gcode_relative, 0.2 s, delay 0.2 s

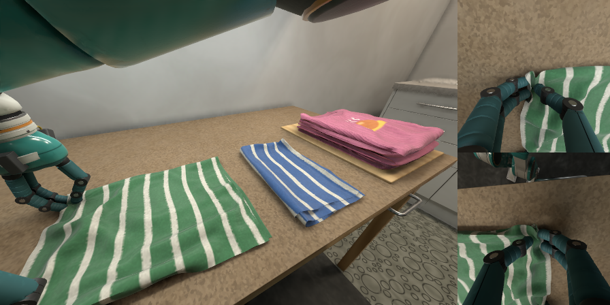R 240 243 819, 3 -4 -100, -40 91 -5, 9, tips 0 -9 146, 12 15 148, -12 18 147. L 417 330 818, 3 -4 -100, 40 -92 5, 5, tips 0 9 146, 12 -15 148, -12 -13 147. Base. Head 0 32. Camera 197 0 1066, 85 0 -52, 0 -100 0

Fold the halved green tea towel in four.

T1 G91 G1 X0.1 Y-0.5 Z0.1 A0.0 B0.0 C0.0 S0.6
T1 M100 (thumb) 0.0 1.2 0.1
T1 M100 (index) 0.0 -2.6 0.3
T1 M100 (middle) 0.0 -2.5 0.1
T2 G91 G1 X0.0 Y0.0 Z0.0 A0.0 B0.0 C0.0 S0.0
T2 M100 (thumb) 0.0 1.7 -0.1
T2 M100 (index) 0.0 1.2 0.4
T2 M100 (middle) 0.0 1.2 0.2
